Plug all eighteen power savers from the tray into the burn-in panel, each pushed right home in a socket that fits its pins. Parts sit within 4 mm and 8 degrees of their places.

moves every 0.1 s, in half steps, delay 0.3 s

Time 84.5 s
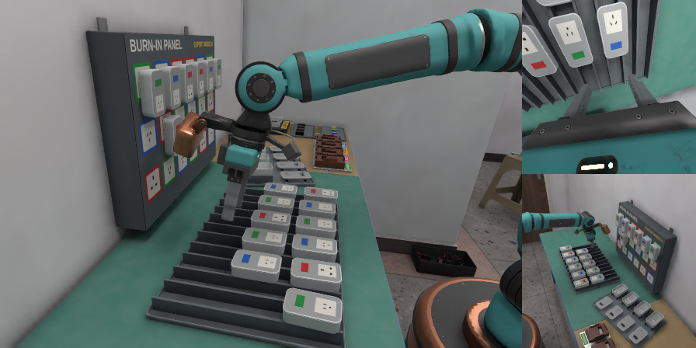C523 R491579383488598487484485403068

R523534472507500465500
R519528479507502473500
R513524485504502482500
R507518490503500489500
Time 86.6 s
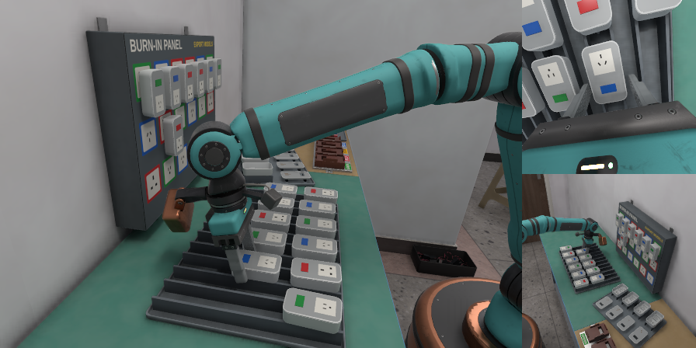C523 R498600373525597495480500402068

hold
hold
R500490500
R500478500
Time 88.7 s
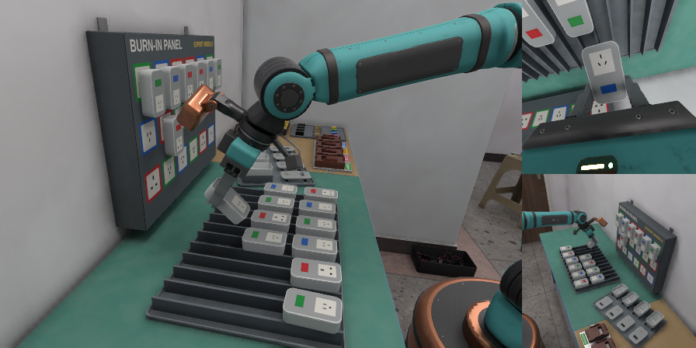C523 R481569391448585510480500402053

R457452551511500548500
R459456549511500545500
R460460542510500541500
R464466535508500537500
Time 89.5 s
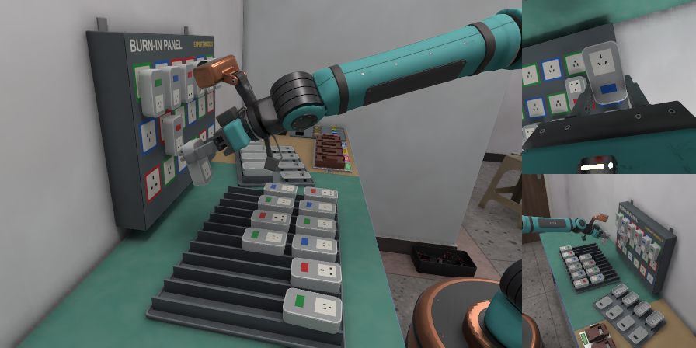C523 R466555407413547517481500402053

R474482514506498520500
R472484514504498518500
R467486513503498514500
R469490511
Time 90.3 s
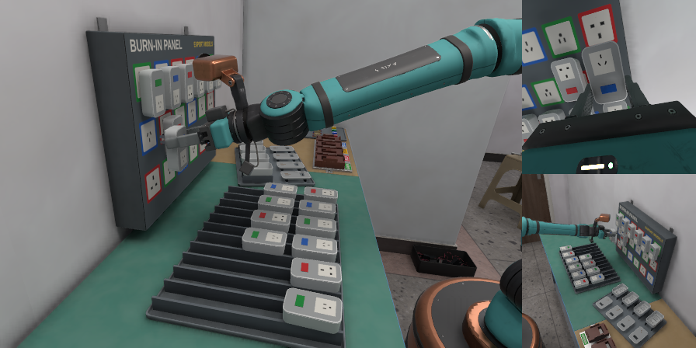C523 R456551412405527517482500402053

hold
hold
R497498500499502501500
R493498501
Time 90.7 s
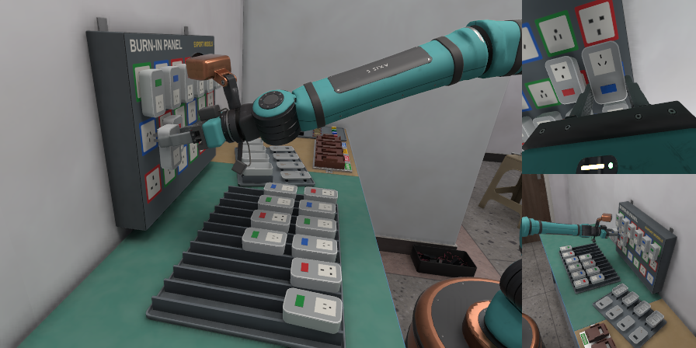C523 R453550413405526517482500402053

R486498503
R482498504
R477496506
R473498507
R469500508
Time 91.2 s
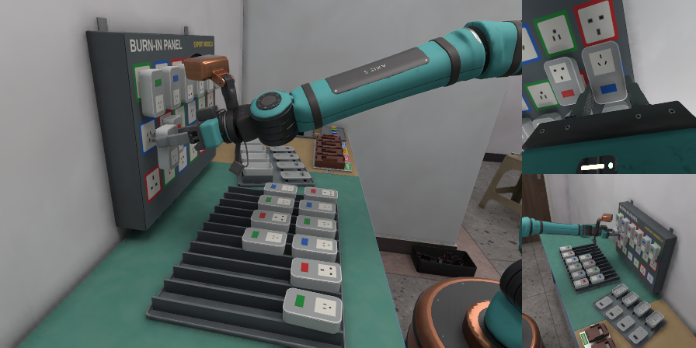C523 R451550413405526518481500402053

R465502510
R466504508
R467504510
R465506510
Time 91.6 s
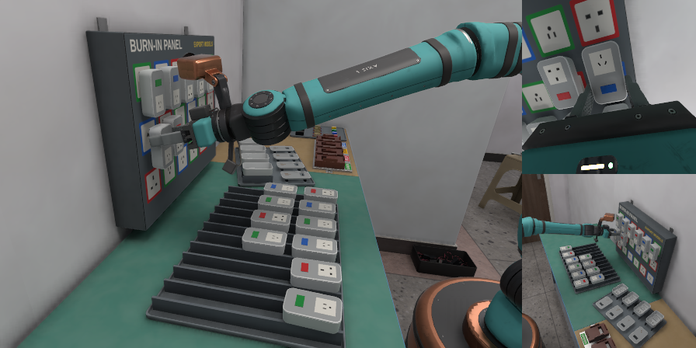C523 R448550414405526518481500402053

R463506511
hold
hold
R486502503
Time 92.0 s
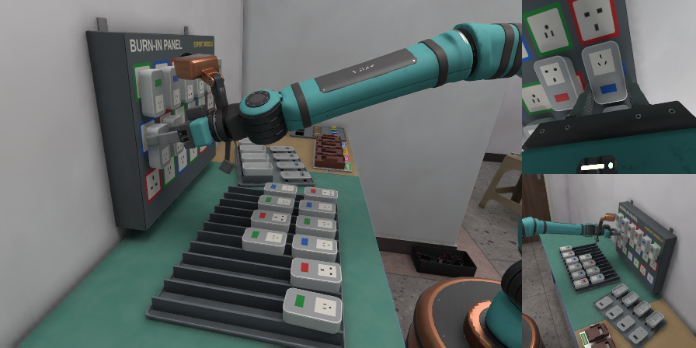C523 R447550414405526518481500402053

R499498499
R501498499
R501498499500500500516
hold
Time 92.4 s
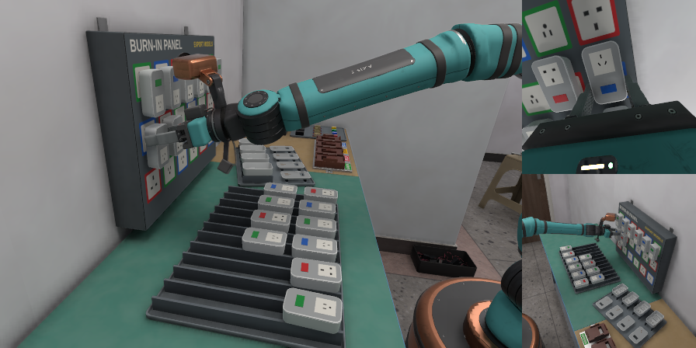C523 R446550414405526518481500402053

hold
hold
R507494499
R517496497
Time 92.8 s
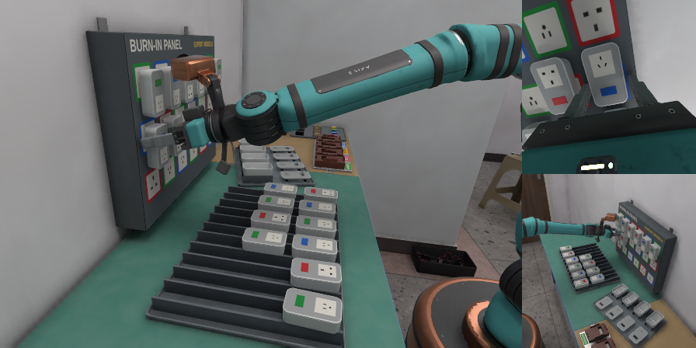C523 R446551414405526518481500402069

R530496493
R544498490499500496500
R548500489497500489500
R542504492496500484500
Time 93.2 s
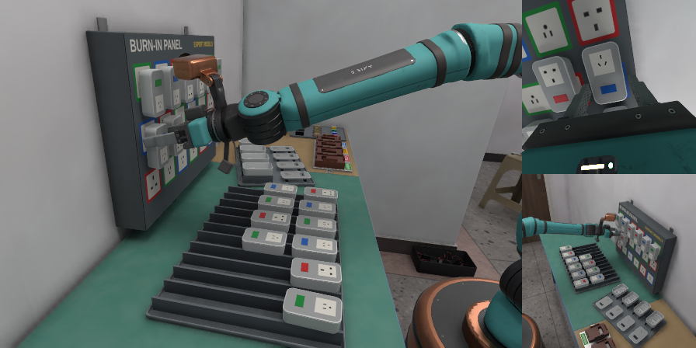C523 R448550414405526518481500402069

R534504492497500483500
R528508492496500482500
R527510490497500480500
R531510489494500477500
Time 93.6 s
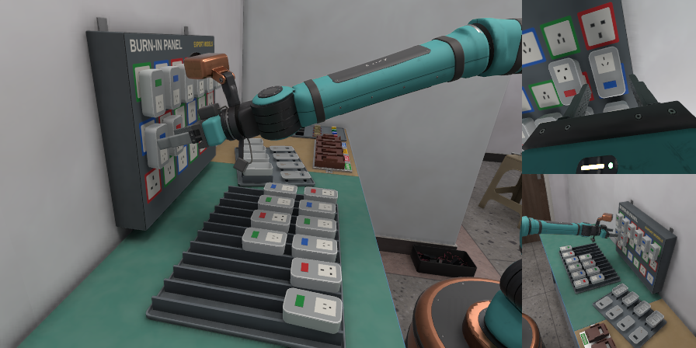C523 R455551412407533518481499402069

R537516486494500475500
R541520485492500469500
R548528480492500463500
R554534478492500458500
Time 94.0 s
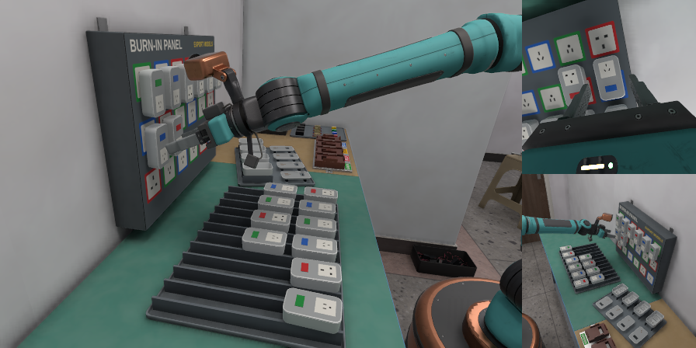C523 R460553411412545517481500402069

R558538473490500453500
R561540473489500452500
R561540471489500452500
R561542471489500452500
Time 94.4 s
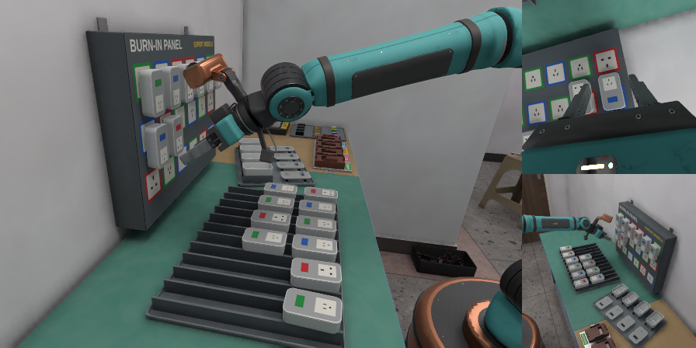C523 R469559408425565515481500402069

R560540472489500452500
R558542473489500452500
R558542473489500452500
R557542475489500452500
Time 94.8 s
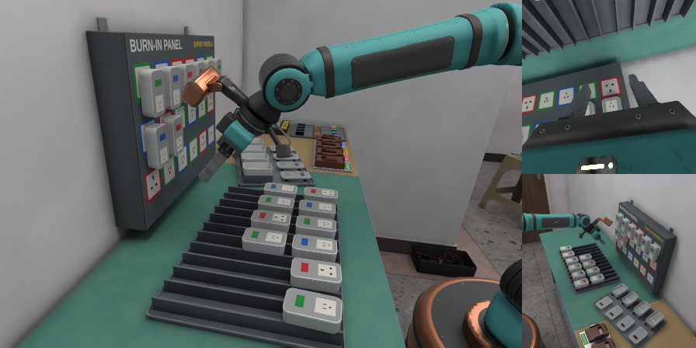C523 R479566403446584510480499402069

R557542475490500450500
R555544476490500450500
R552546476490502450500
R551546478489502452500
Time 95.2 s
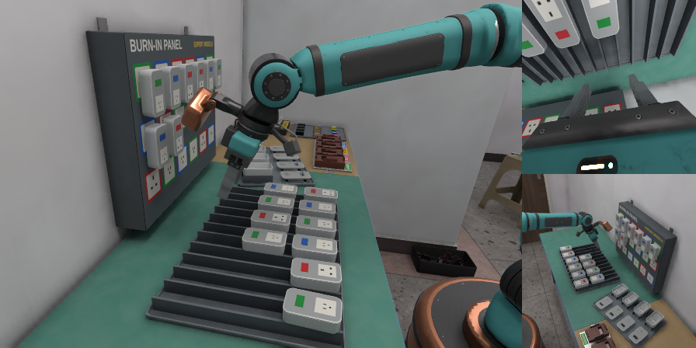C523 R489574399472596505481499402069

R547548482490502453500
R540544486492500460500
R528540489495500469500
R520534492496500479500
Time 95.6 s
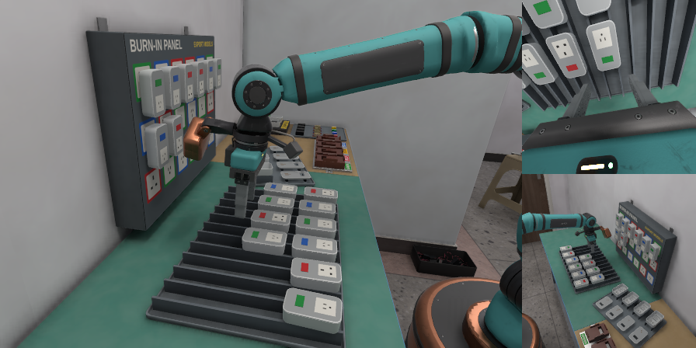C523 R497582395501600499480499402069

R513528496499502487500
R509520497
R506510500
R503504500500500500500
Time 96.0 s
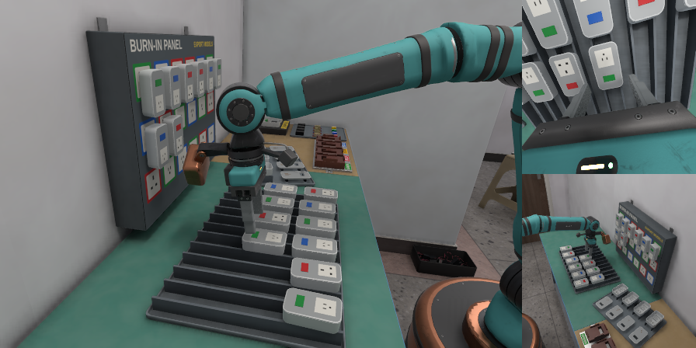C523 R501589394516599496480500402069

hold
R500498500
R501496499
hold
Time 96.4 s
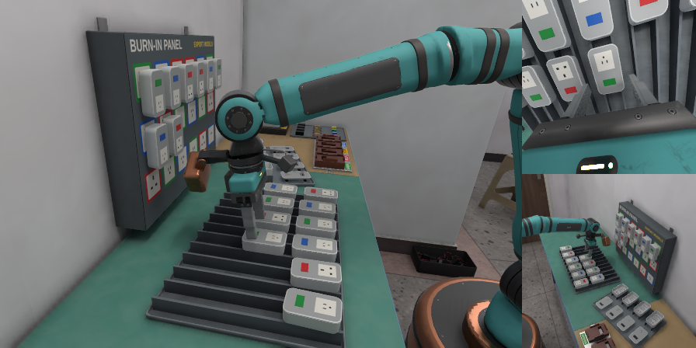C523 R502591394517599497479500402069

R501502499
R501512499
R500524500
R500536500
R500540500500498500500
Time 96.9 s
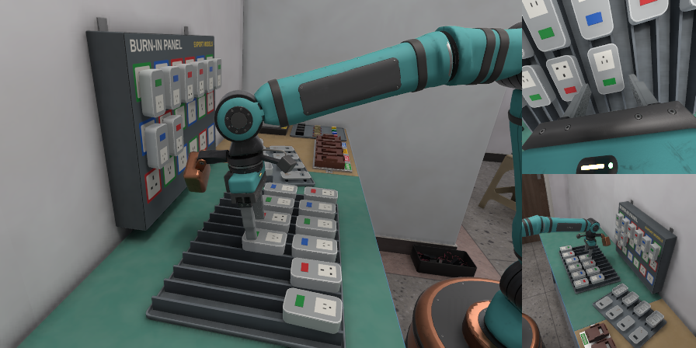C523 R501592394517599497479500402069

R501536499
R501524499
hold
hold
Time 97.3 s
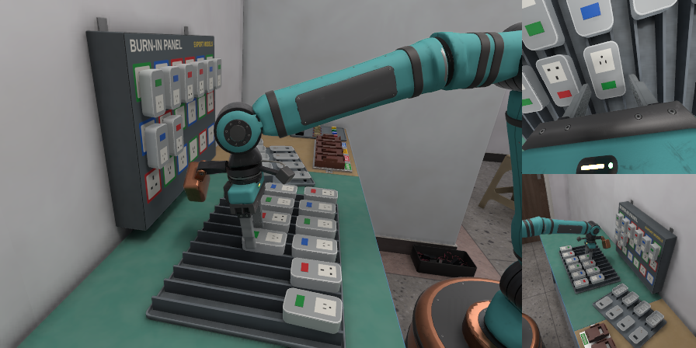C523 R501598394517598497480500402069

R503498500500500500479
hold
hold
hold
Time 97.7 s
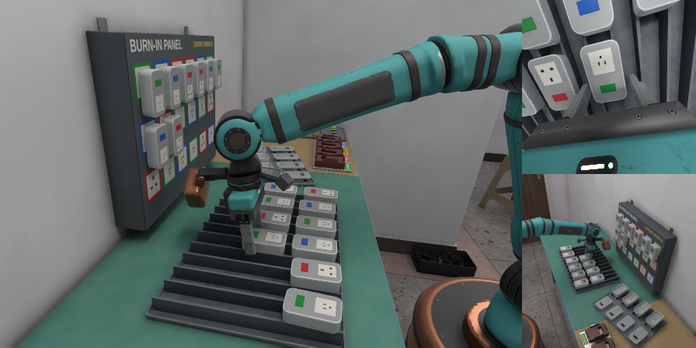C523 R501600394517598497480500402060

hold
R501490499
R501478499
R500460500501500507500
R497442500501500518500
R491432506503500531500
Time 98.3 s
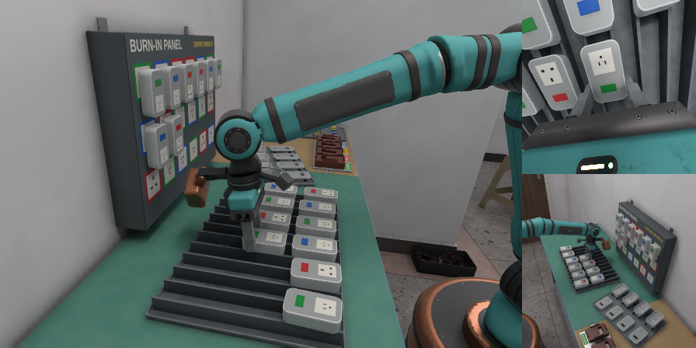C523 R501599394517598497480500402053

R489432514503500540500
R481438527503500545500
R477444539504500547500
R473446549505502548500
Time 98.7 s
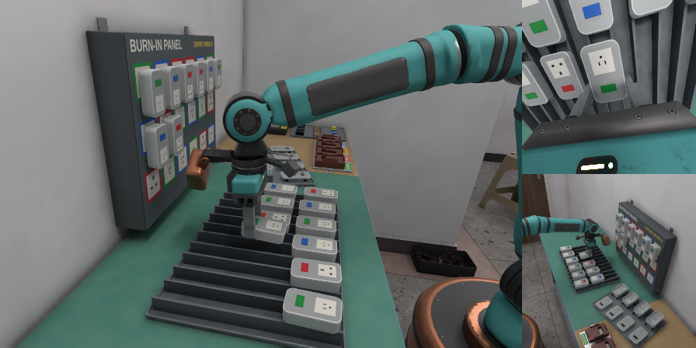C523 R500589394503600498481498402053

R471450556505502548500
R471450562505504548500
R471452565507504547500
R468452568510504547500
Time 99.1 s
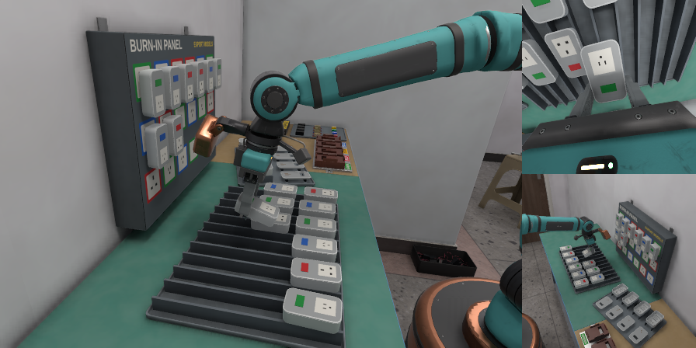C523 R495580402475597499481494402053

R468454571510504547500
R468454573510504547500
R470454575510504547500
R468454576512504547500
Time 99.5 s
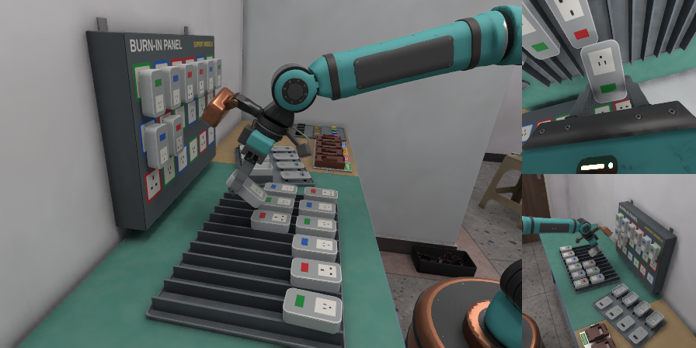C523 R489572413450587504481493402053

R468456576512504547500
R467454578515504547500
R466452579515502547500
R461452578515502547500
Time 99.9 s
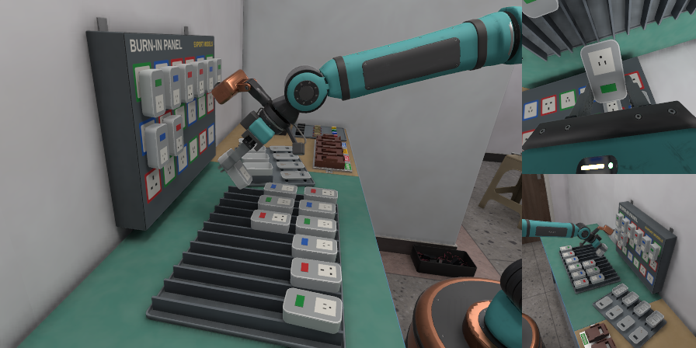C523 R483565426429569509481493402053

R460452576515502544500
R457456573515502544500
R454456570515500544500
R452462562514500540500
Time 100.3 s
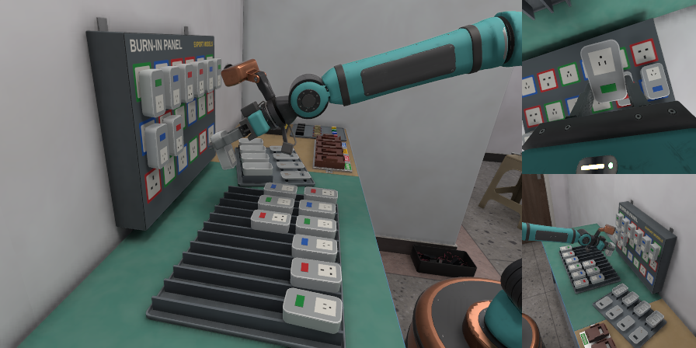C523 R476557439413547515481495402053

R452470551513500533500
R456478535510500524500
R463488520
R473492510
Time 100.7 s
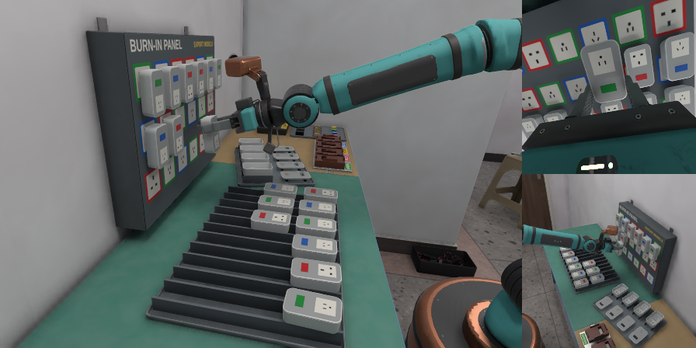C523 R467551450405524518481499402053

R482494504
R490496501501500501500
hold
hold
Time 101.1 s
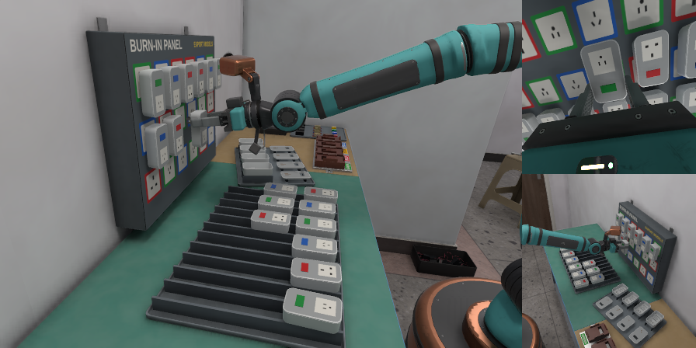C523 R461550453403518518482500402053

hold
R499494501
R494494503
R487494504
R483496503
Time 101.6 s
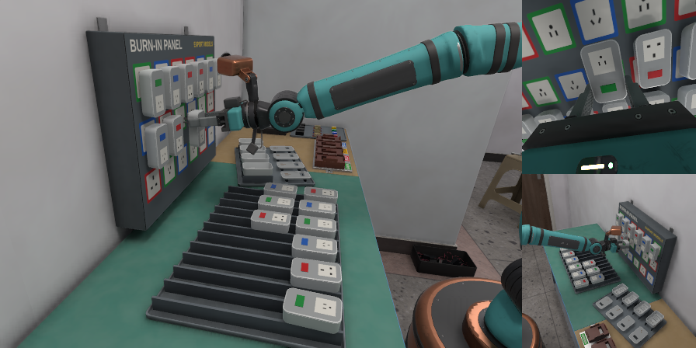C523 R461550453403517518482500402053

R477498503
R473500504
R469500505
R466502505
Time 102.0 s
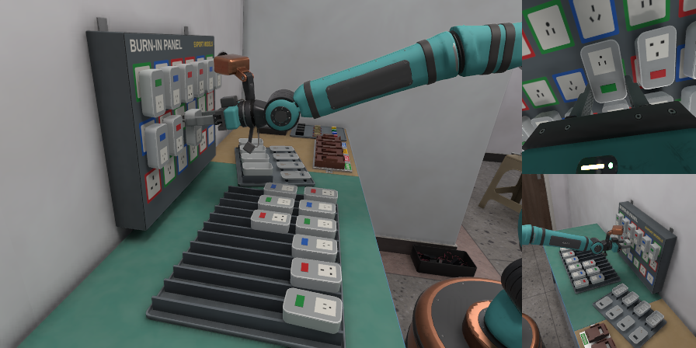C523 R458550454403517518481500402053

R469502505
R469504505
R466504505
R469506505
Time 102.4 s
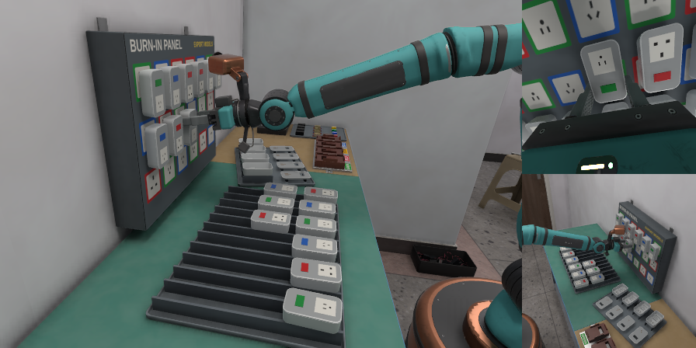C523 R455550454403518518481500402053

hold
hold
R486502503
R500498500
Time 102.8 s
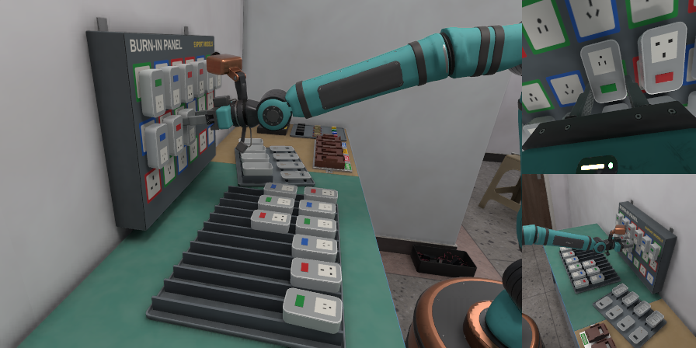C523 R454550454403517518481500402053

R501496499
R501496499500500500515
hold
hold
hold
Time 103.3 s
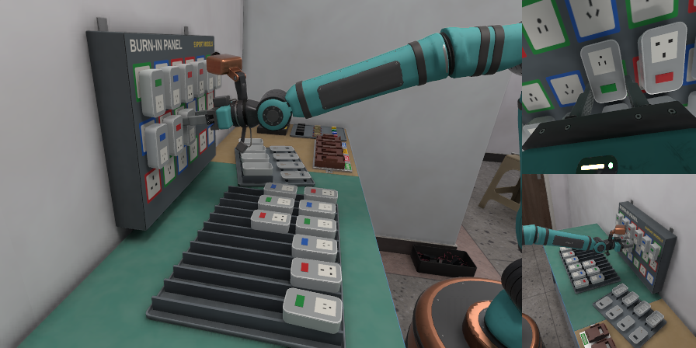C523 R454550454403517518481500402054

R509496497
R516496496
R530498493499500499500
R550500488497500491500
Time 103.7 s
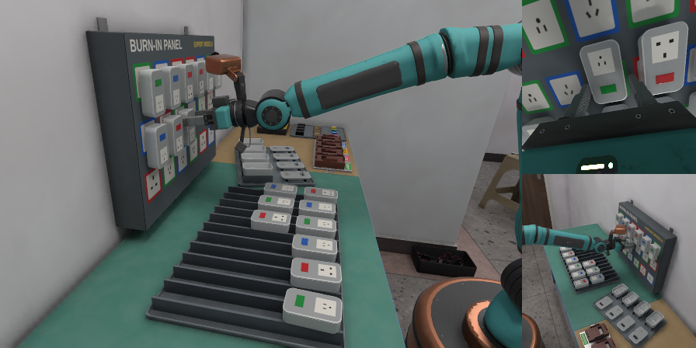C523 R454550454403517518481500402068

R565504481496502484500
R569512471493502473500
R567522465489504463500
R560532458486502457500
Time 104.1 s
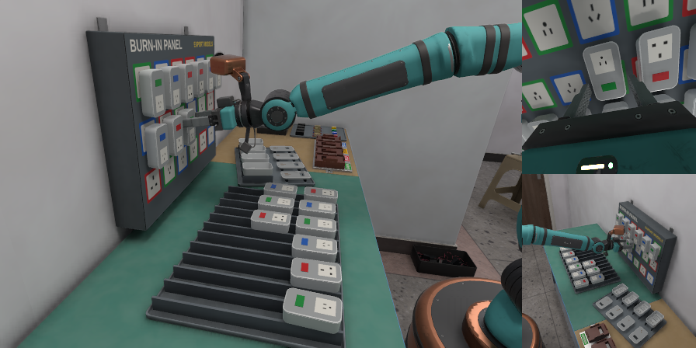C523 R459550453404520518481500402068

R557536455486502455500
R553538454488502453500
R551536452488502453500
R548538452488500453500
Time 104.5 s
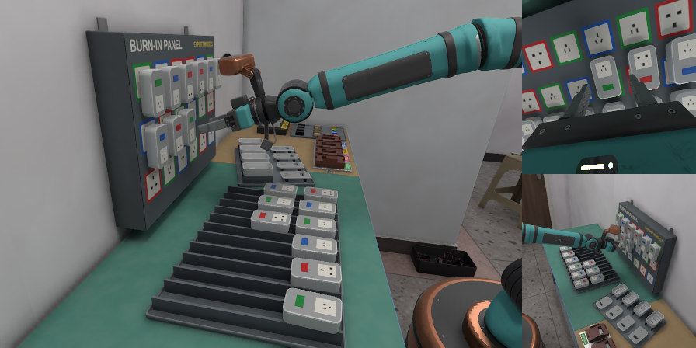C523 R470555448410540518479498402068

R547538451488500453500
R547538451488498453500
R546538449488500453500
R546536449488498453500
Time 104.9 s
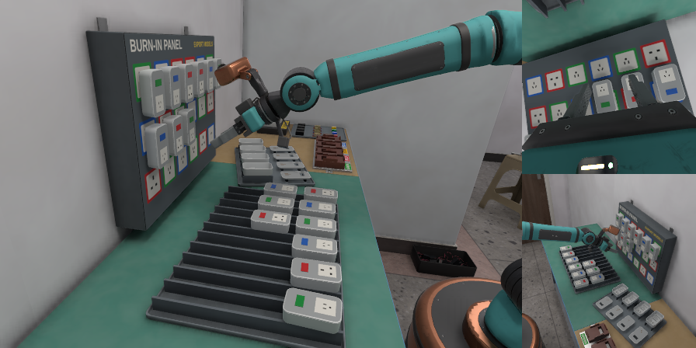C523 R479562440425564515478497402068

R544536451488498453500
R544536454488498453500
R543536455488498453500
R541536456490498453500
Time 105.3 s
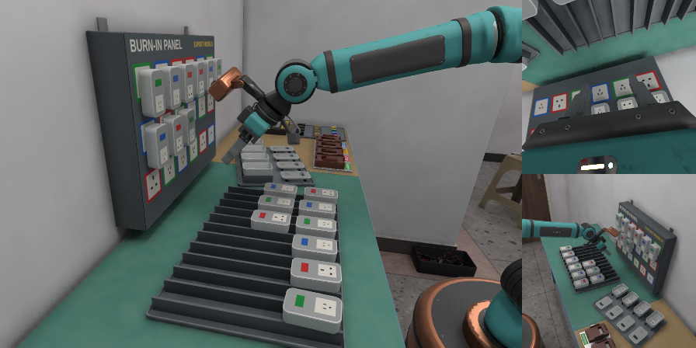C523 R486569431446583510478497403068

R540534458490498453500
R540534458490498453500
R538536462490498453500
R537538463490498453500
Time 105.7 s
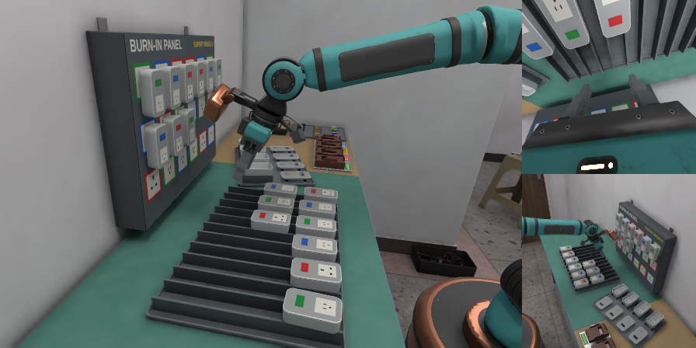C523 R494575424471595504478497402068

R534538466490498453500
R530536470492498455500
R526534478493498459500
R520530483495498469500
